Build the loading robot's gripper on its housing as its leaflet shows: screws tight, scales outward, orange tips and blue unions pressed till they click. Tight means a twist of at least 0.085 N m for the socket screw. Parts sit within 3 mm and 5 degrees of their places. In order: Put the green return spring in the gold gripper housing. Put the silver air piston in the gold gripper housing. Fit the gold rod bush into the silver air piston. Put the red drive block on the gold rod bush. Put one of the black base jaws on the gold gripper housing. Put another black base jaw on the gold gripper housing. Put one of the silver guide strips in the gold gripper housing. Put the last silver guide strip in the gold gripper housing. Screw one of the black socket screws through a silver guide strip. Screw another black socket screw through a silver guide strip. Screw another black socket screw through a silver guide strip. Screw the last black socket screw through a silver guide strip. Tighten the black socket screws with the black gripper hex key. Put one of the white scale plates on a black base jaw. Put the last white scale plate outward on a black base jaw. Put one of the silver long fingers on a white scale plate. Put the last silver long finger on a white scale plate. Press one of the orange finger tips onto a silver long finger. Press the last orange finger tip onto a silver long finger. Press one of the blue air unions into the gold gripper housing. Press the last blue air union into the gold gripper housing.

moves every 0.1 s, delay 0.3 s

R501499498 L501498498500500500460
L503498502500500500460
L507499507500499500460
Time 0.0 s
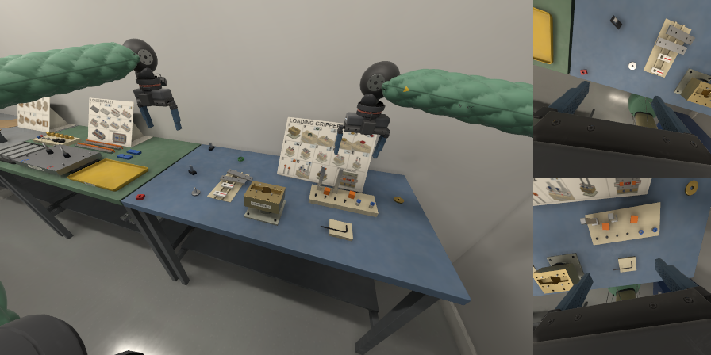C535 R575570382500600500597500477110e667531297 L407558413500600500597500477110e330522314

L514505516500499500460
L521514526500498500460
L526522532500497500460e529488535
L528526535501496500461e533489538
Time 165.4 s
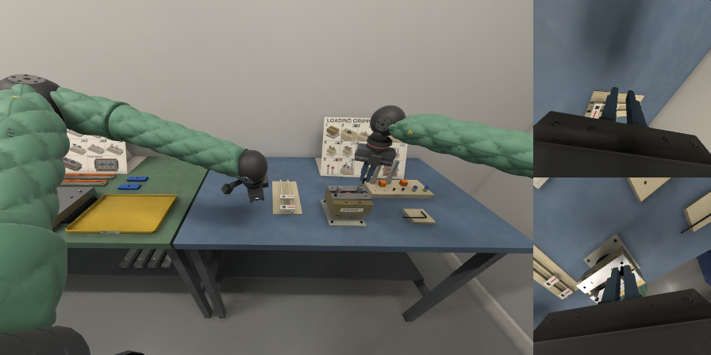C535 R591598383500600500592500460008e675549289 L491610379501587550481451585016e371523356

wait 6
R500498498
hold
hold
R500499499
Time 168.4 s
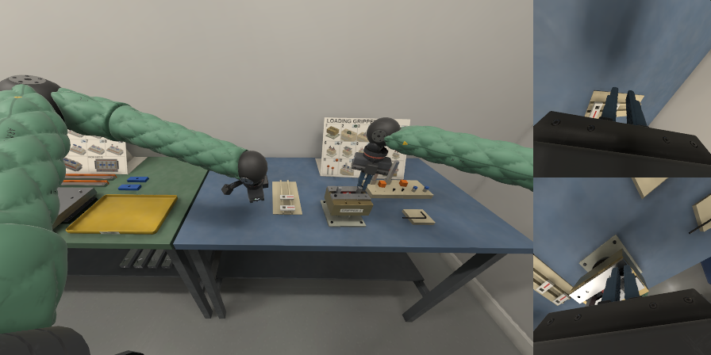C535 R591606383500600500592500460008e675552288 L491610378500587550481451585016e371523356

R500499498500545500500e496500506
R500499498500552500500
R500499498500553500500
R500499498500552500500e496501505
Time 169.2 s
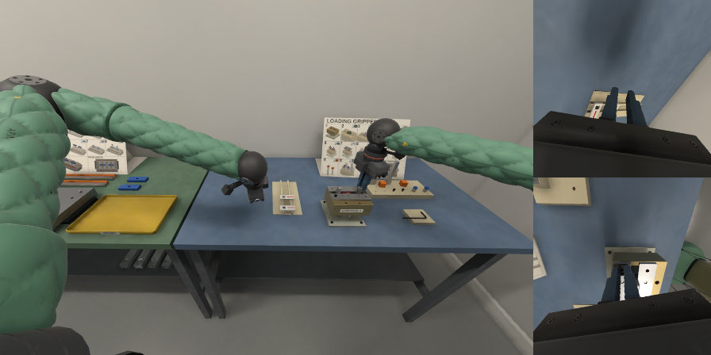C535 R591605383500600500512500401008e675550288 L491609378500587550482451585016e371522357

R500499498500553500500
R500499498500554500500
R500499498500554500500e496500506
R500499498499553500500
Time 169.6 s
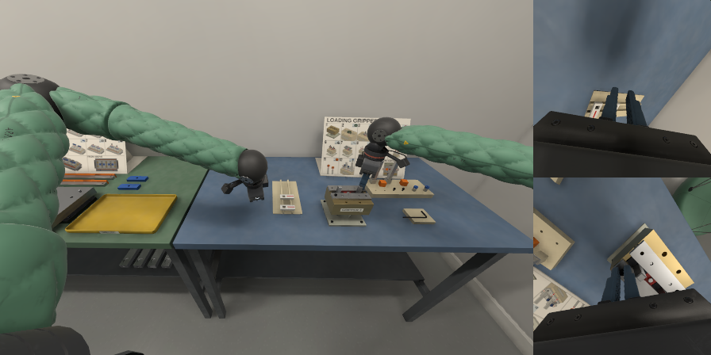C535 R591606383499600500438500421008e675551288 L491609378500587550481451585016e371523356

R500499498500553500500
R500499498500553499500e496501506
R500499498499553500500
R500499498500552500500
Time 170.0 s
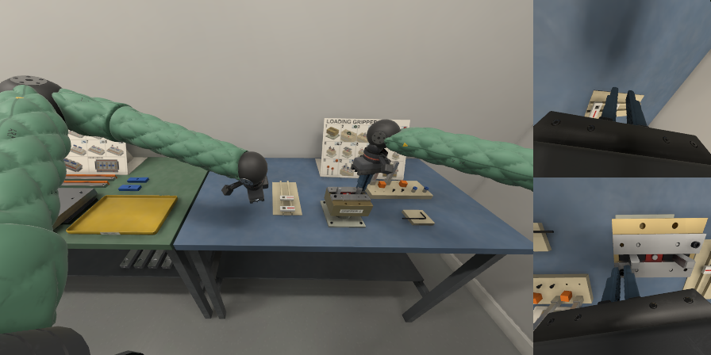C535 R591607383499600500400499490008e675551288 L491610378500587550481451585016e371523357

R500499498500553500500e496500506
R500499498500554500500
R500499498500552500500
R500499498500552500500e496501505
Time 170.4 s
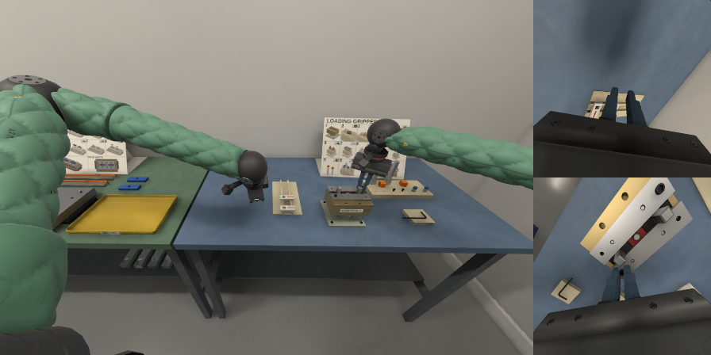C535 R591607383500600501424499565008e675551288 L491610378501587550481451585016e371523356

R500499498500553500500
R500499498500552500500
R500499498500549500500e497498505
R500499498500530500500
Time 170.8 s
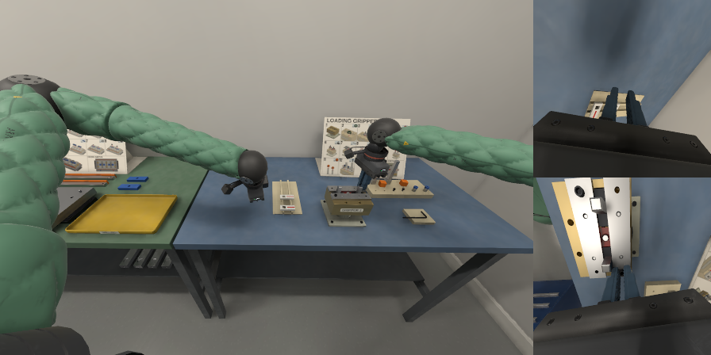C535 R591605383500600501494499600008e675548288 L491609378500587550481451585016e371522356

R500499498499511500500
hold
R500499498500500500500
R500499498500500500510
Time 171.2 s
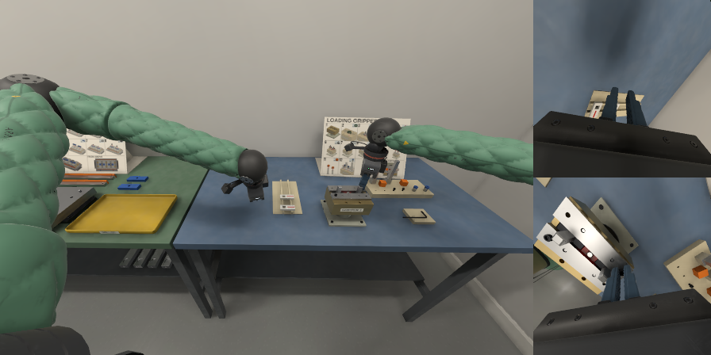C535 R591606383500600501549499587008e675548288 L491609378500587550481451585016e371522356

R500499498500500500505
hold
hold
R499498499500496500500
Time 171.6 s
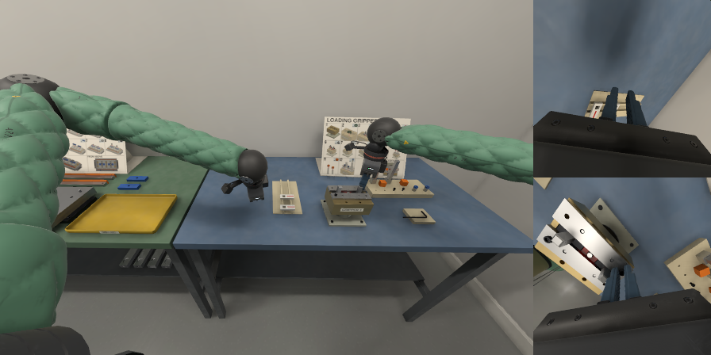C535 R591606383500600500550500587018e675548288 L491609378500587550481451585016e371523356

R499498500500478500500
R499498500500458500500
R500497499500450500500
R500497499500448500500e497502505
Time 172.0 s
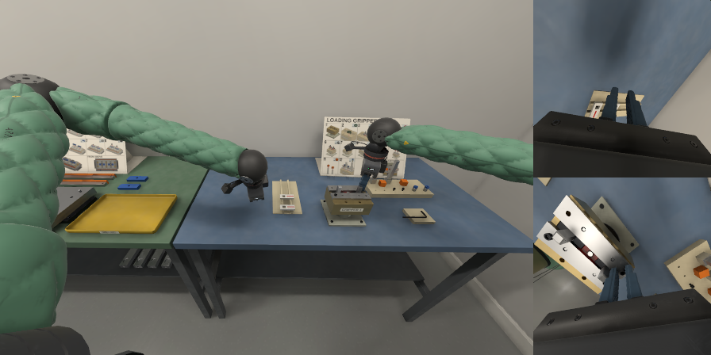C535 R591606383500600500543500590013e675548288 L491609378500587550481451585016e371523356

R500498499500449500500
R499498499500448500500
R499499498500448500500e496503506
R499498499500447500500
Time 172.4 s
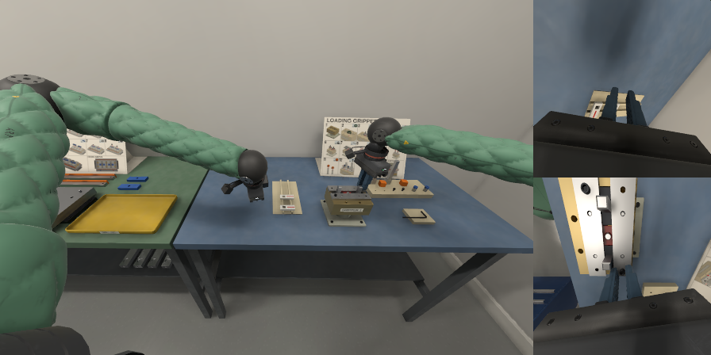C535 R591606383500600500469500595013e675550288 L491609378500587550481451585016e371523356

R500498499500448500500
R500499499500448500500
R499498499500449500500e497501505
R499498499500448500500
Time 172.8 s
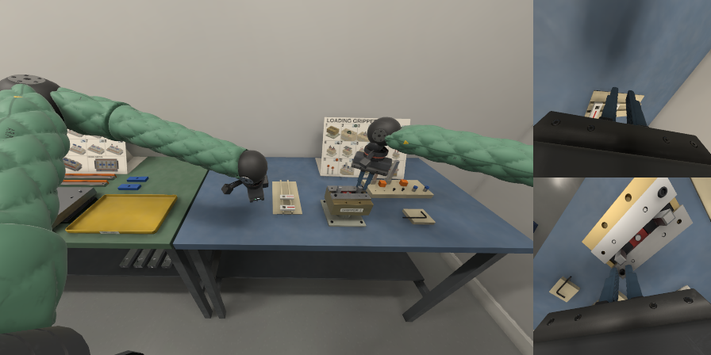C535 R591606383500600500410500544013e675550288 L491609378500587550481451585016e371523356

R499498499500448500500
R500499499500449500500
R500498499500448501500e498502503
R500499499500448501500 Le503501502
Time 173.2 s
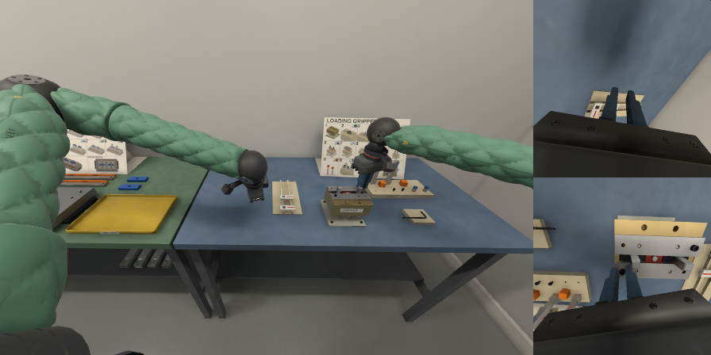C535 R591606383500600500406500467013e675550288 L491609378500587550481451585016e371523356

R499498499500447500500
R499498499500448500500
R500500499500448500500
R500498500500448500500
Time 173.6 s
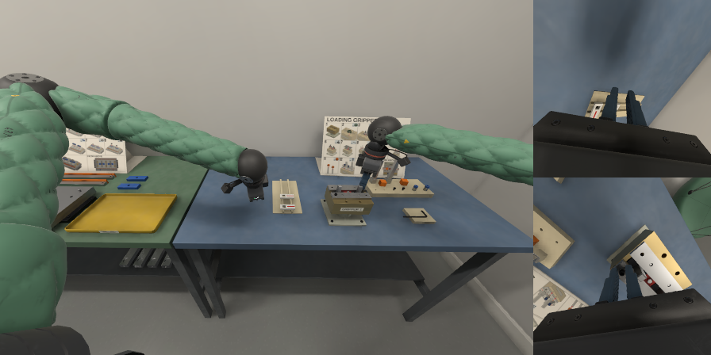C535 R591605383500600500457499410013e675550288 L491609378500587550481451585016e371523356

R499498499500447500500
R499499498500448500500e496502506
R500499498500448500500
R500498499500448500500
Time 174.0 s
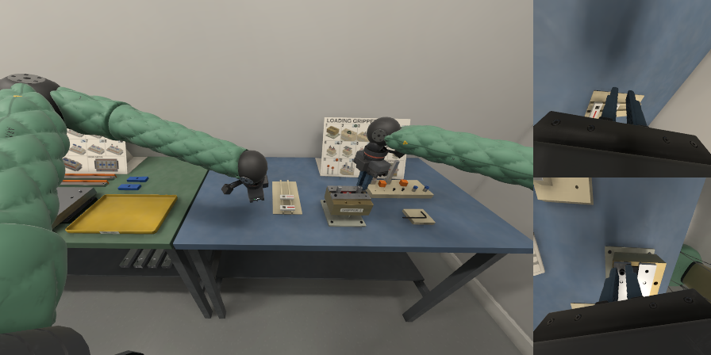C535 R591606383500600500526500403013e675551288 L491609378500587550481451585016e371522356

R500499499500449500500e497502505 Le502504502
R500498500500448500500
R499498499500448500500
R499499499500452500500
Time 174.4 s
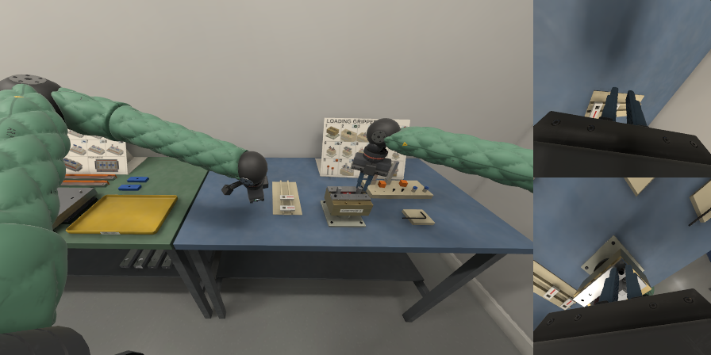C535 R591606383500600500592500460013e675553288 L491610378500587550481451585016e371523357

R500499499500471500500
R500498499500490500500
hold
hold
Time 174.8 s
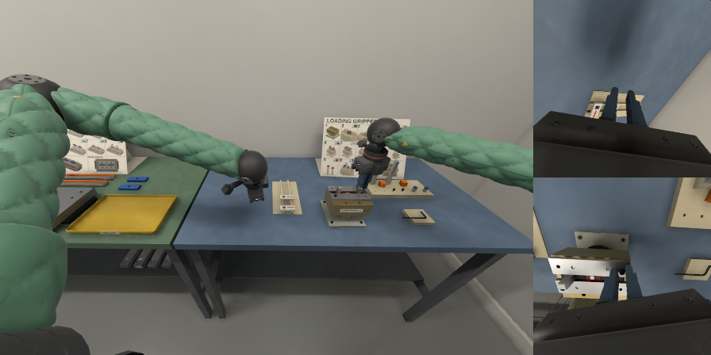C535 R591606383500600500595500531013e675553288 L491610378500587550481451585016e371523356

R499499499500501499487
hold
R500498499500500500500
hold
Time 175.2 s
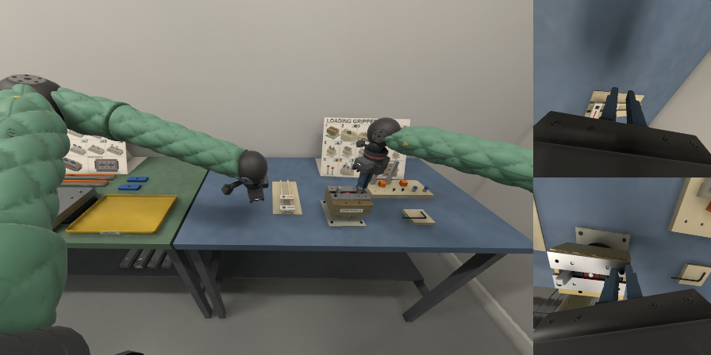C535 R591606383500600500594500535013e675553288 L491610378500587550481451585016e371523356

hold
hold
R499498499500504500500
R499498499500522500500e496499506
R500498499500542500500
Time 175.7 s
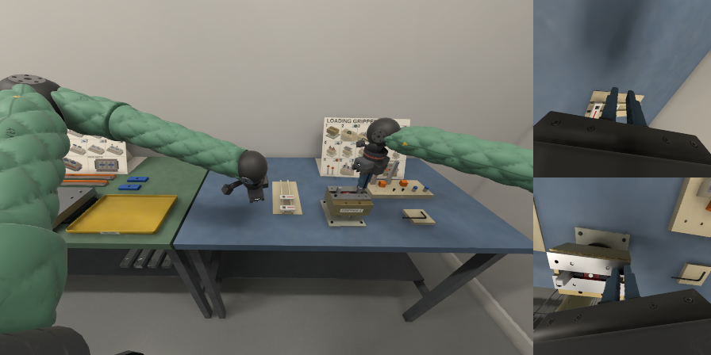C535 R591606383500600500594500534008e675553288 L491610378500587550481451585016e371523356

R500498499500550500500
R500498499501551500500e498500503
R500498499501552500500
R500498499500553500500
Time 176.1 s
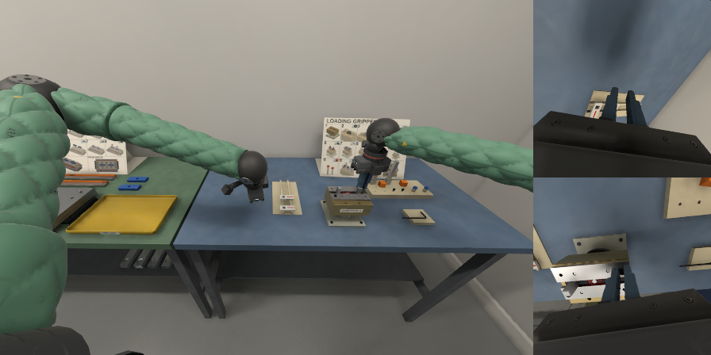C535 R591606383500600500600500502008e675552289 L491610378500587550481451585016e371523356

R500498499500552500500
R500498499500552499500e497498505
R500498499500551499500
R500498499500552500500
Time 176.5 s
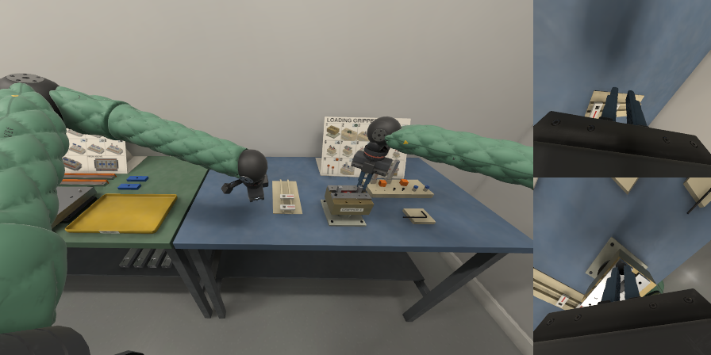C535 R591605383500600500571500430008e675551288 L491609378501587550481451585016e371522356

R500498498500552500500
R500498498500551499500e497501505
R500498498500551499500
R500498498500551500500e498498503
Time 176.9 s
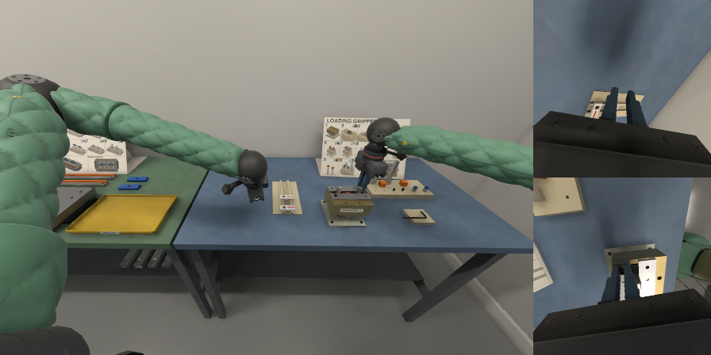C535 R591606383500600499499499400008e675551288 L491610378500587550481451585016e371523356

R500498498500552500500
R500498498500552499500
R500498498500551499500
R500498498500551500500
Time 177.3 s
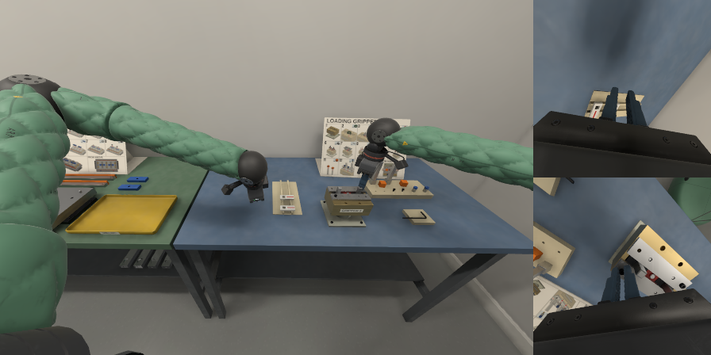C535 R591606383499600500428499430008e675550288 L491609378500587550481451585016e371523356

R500498498500551500500e496499506
R500498498500552500500
R500498498500553500500
R500498498500552500500
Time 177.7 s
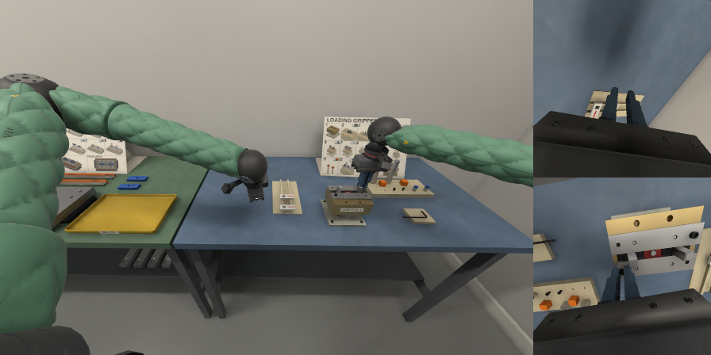C535 R591605383499600500400499503008e675550288 L491609378500587550481451585016e371522356

R499498498500551499500e496499506
R499498498500551500500
R499498498500551500500
R500498498499552500500e497499505
